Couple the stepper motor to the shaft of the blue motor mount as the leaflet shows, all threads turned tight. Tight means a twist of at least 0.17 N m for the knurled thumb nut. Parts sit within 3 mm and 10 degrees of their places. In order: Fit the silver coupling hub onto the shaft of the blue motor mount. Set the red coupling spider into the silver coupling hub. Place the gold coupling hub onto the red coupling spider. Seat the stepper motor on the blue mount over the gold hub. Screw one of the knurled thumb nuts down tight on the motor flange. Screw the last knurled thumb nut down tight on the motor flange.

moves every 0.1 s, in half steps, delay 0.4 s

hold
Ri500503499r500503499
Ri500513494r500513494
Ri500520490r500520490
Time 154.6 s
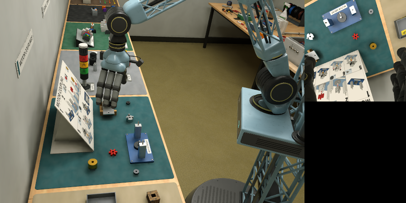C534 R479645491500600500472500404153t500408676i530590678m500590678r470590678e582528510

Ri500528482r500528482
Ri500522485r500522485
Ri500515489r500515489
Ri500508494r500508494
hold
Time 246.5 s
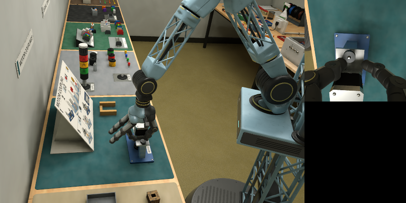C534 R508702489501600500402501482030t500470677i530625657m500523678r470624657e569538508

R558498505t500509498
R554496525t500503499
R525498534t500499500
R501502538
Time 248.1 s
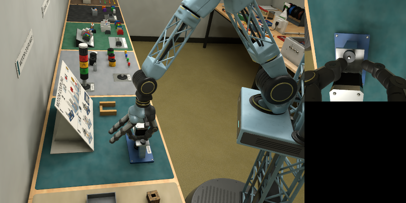C534 R508702489501600500402501482027t500472676i530625657m500522677r470624657e569538508

R538500501500498502500t500509499
R536496519500486502500t500503500
R514496528498470500500t500499500
R496500528498454498500t500498500
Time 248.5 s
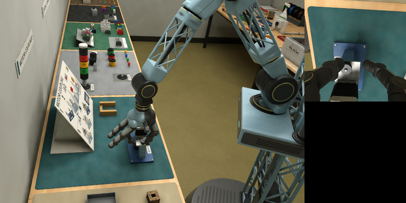C534 R507702480501600500402501482035t500467677i530625657m500525678r470624657e568538503

R494502522500446500500
R498500510498450502500
R500500504498460504500
R500498502498476504500
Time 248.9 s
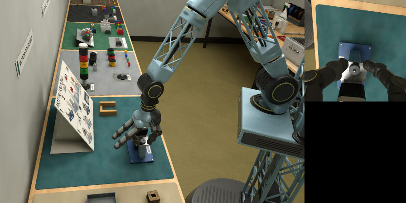C534 R513702482500600501403500476028t500474676i530625657m500526678r470624657e571536506

hold
hold
hold
R502502502t500502500m500498500
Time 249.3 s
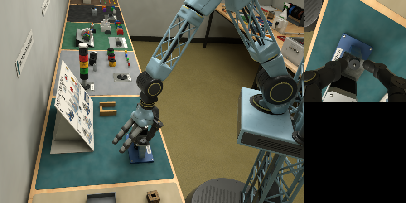C534 R512702486499600499419499442030t500472676i530625657m500526678r470624657e570537512

R502502502t500506500m500495500
Rt500509500m500491500
Rt500504500m500493500
Rt500507497i500498502m500490496r500498501
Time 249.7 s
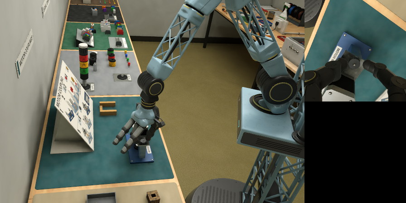C534 R512702486498600499421498438030t500472676i530625657m500526678r470624657e571536513

R500502500500502500500t500516493i500494505m500475488r500495504
R500504500500516500500t500525488i500493506m500462479r500493506
R500504502500534500500t500526488i500493506m500462479r500492506
R502506502500544500500t500523490i500492506m500468484r500492506
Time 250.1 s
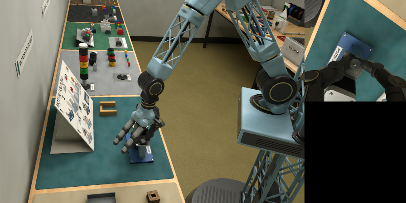C534 R512702486498600499421498438020t500477676i530625657m500521679r470624657e570536513

R504512504500546498500t500513495i500492506m500474487r500492506
R504512504500544498500t500514494m500473486r500492505
R504512504500544500500i500493504m500471485r500492505
R504512504502546500500t500515493i500494504r500492505
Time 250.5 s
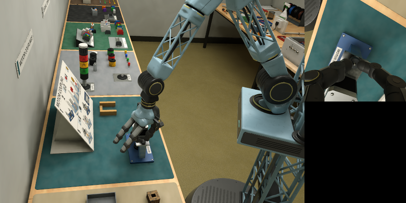C534 R511701485497600499415497447004t500486672i530618662m500513675r470618662e571536511

R504512504502548498500i500494503m500469484r500492505
R504512504502548498500t500516492i500494504m500468483r500492504
R504512504500544500500
R504512504500528500500t500518491i500495503m500467481r500495502
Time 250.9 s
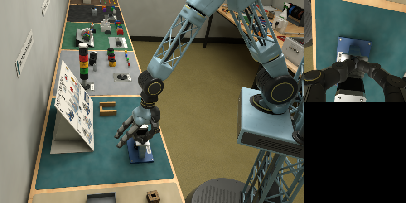C534 R511701486498600499404497472003t500487672i530611668m500513675r470609668e572535507

Ri500498501r500496502
hold
R500500500500500500500i500499500
hold
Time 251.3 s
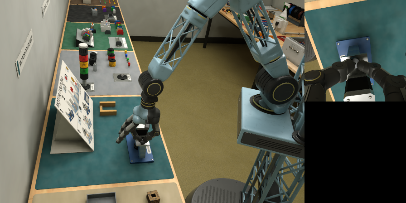C534 R511701486497600500400497506003t500487672i530603673m500513675r470599674e573535502

hold
Ri500497501
hold
Rt500516492m500469482r500501500
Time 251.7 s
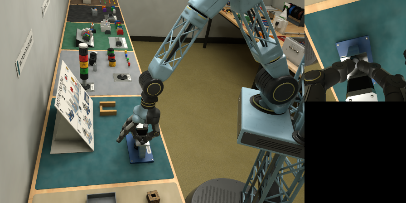C534 R511701486497600500401497510003t500487672i530601674m500513675r470595676e573535502

R500500500t500502498i500509495m500486493r500510495
R500498500t500479503i500519489m500515501r500523486
Rt500471504i500522486m500532503r500522486
R502496500t500466504i500516489m500537503r500516489
R500486500500500496500t500473502i500512490m500524502r500512491
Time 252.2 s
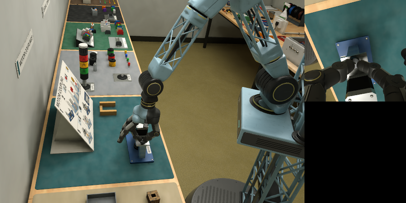C534 R511701486497600500400497509003t500487672i530597675m500513675r470596676e573535502

R500470500500500494500t500486500m500509500
R504446500t500495500i500505496
R512426498
R520412494
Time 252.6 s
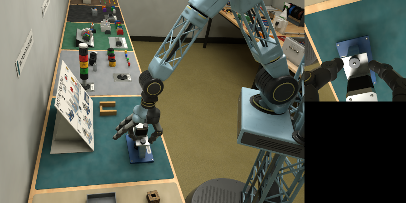C534 R511701486497600500401497510058t500460676i530619662m500542678r470618662e573535502

R524410492
R524412492
R522422494
R516444496
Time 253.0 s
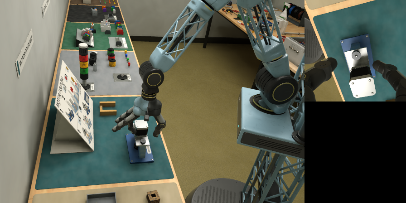C534 R513689485499600500401499510071t500452676i530625656m500546678r470624657e580530503

R510466498
hold
R500496498
hold
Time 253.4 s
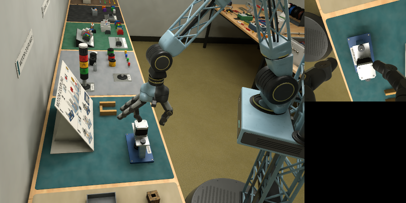C534 R517673484499600500401499510071t500452676i530625657m500546678r470624657e595521504

hold
hold
hold
hold
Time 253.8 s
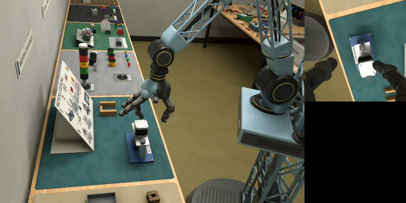C534 R518669483500600500401500510071t500452676i530625657m500546678r470624657e599520505

hold
hold
hold
hold
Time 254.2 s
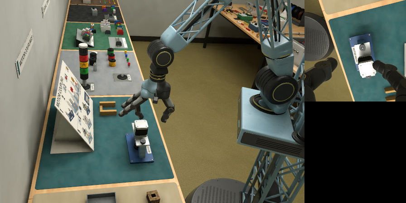C534 R518669483500600500401500510071t500452676i530625657m500546678r470624657e599520505

hold
hold
hold
hold
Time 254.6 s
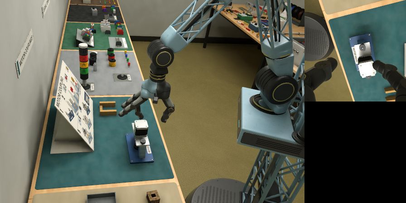C534 R518669483500600500401500510071t500452676i530625657m500546678r470624657e599520505

done
